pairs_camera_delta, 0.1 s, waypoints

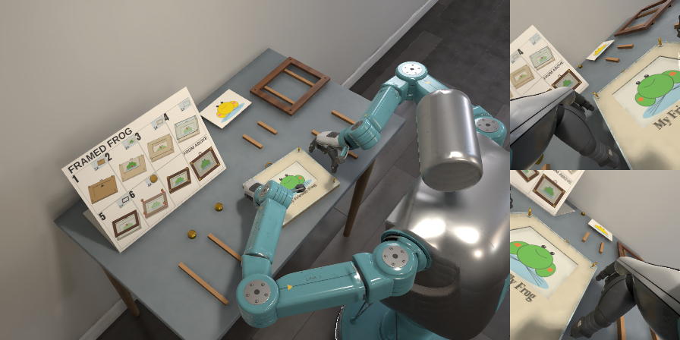R 215 -34 1518, -6 63 77, -63 -63 46, 62, tips 15 -6 124, 15 99 125, 6 44 74. L 11 101 1420, 7 55 83, 63 62 -46, 62, tips 15 6 124, 15 -99 126, 6 -44 74. Base. Camera 1234, -1 -60 -80

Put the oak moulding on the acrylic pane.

R: position x=+1 y=-8 z=-11 rotation rx=+0.2 ry=-0.1 rz=-0.5 grip=-1 thumb thumb_x=+0 thumb_y=+0 thumb_z=+0 index index_x=+0 index_y=+0 index_z=+0 middle middle_x=+0 middle_y=+0 middle_z=+0 | L: position x=-1 y=-8 z=-11 rotation rx=-0.2 ry=-0.5 rz=-0.4 grip=-1 thumb thumb_x=-1 thumb_y=+0 thumb_z=+0 index index_x=+0 index_y=+0 index_z=+0 middle middle_x=+0 middle_y=+0 middle_z=+0 | base forward=+0 left=+0 turn_left=+0.0
